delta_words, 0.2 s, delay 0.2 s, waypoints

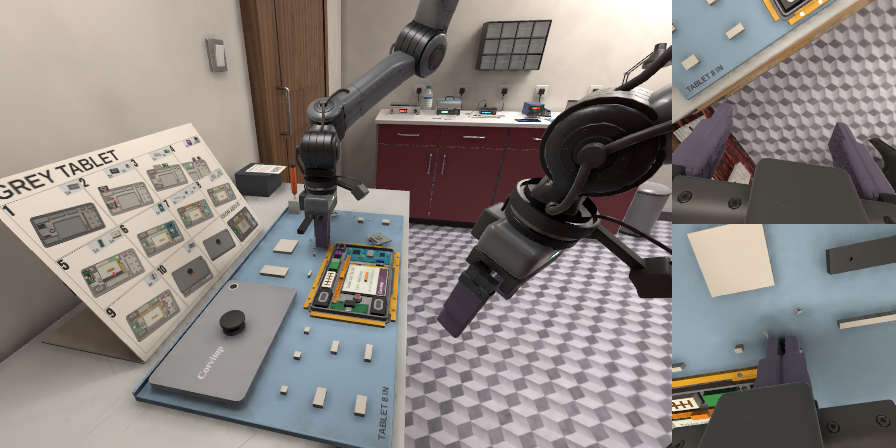R -34 369 617, 0 100 -1, 21 1 98, 5. L 167 257 285, -16 96 23, 82 0 58, 94. Base. Camera 395, -1 47 88, 100 1 0

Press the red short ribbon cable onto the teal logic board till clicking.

R right 6 up 21 near 5 tipaway 1 close 1 L right 0 B499500500
